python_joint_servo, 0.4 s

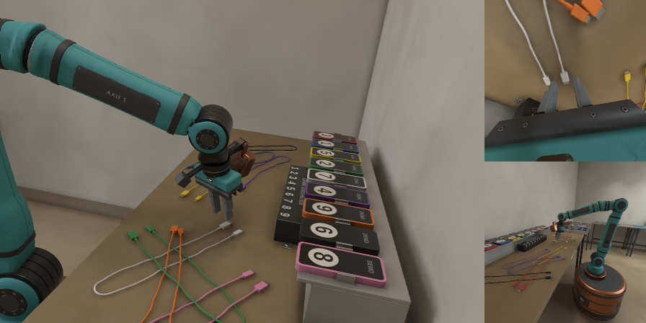R joints 3 -14 124 13 61 -53, 534 14 49, 18 18 -97, -70 71 0, 30. Camera 494 -807 513, 8 92 -37, 99 -5 10
arm.servo_j([0.059, -0.245, 2.159, 0.219, 1.060, -0.927])
arm.gripper.move(0.030)

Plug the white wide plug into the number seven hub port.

arm.servo_j([0.049, -0.217, 2.198, 0.227, 0.992, -0.935])
